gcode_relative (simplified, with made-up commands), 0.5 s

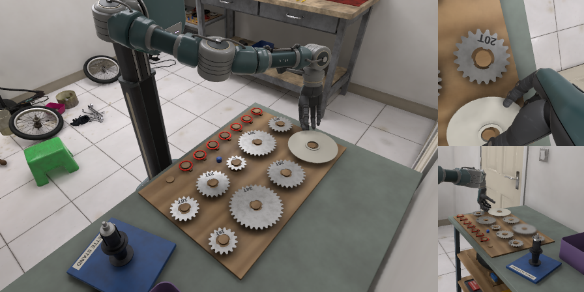R 631 60 53, 40 -65 -65, -28 59 -76, 73, tips 27 -13 123, 21 60 125, 4 89 126, -12 61 122, -28 63 109. Base. Camera 815 -719 653, -42 61 -67, 84 55 -4

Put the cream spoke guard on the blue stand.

G91 G1 X6.0 Y-10.8 Z-0.1 A0.0 B0.0 C0.0 S72.4
M100 (middle) 0.0 -1.2 -1.0
